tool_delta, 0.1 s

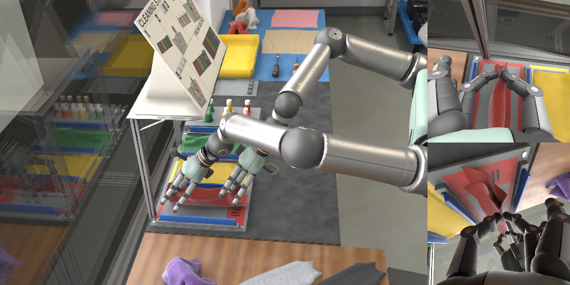R -10 998 1156, -59 79 -17, -13 -30 -94, 0, tips 0 -3 143, 23 85 142, 0 14 147, -23 88 141. L -188 992 1167, -67 74 10, 12 -3 99, 1, tips 0 12 144, 23 -86 141, 0 -7 145, -23 -87 141. Base. Camera 1097, -4 58 81, 100 7 0

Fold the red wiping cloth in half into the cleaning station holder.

R501498501t500502499i500500500m500492497r500505496 L500501502499500499499t500498499i500501500m500502499r500500499 B500500500
